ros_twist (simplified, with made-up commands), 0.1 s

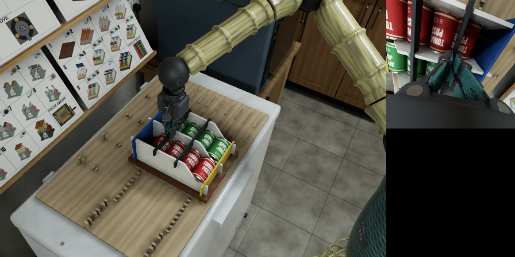R 739 -285 990, 1 0 -100, 92 -39 1, 5. Camera 600 485 1884, 6 -66 -75, -99 -14 4

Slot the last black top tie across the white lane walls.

twist: {linear: {x: 0.000, y: -0.004, z: -0.012}, angular: {x: 0.00, y: 0.00, z: 0.00}}
gripper: {position: 0.000}
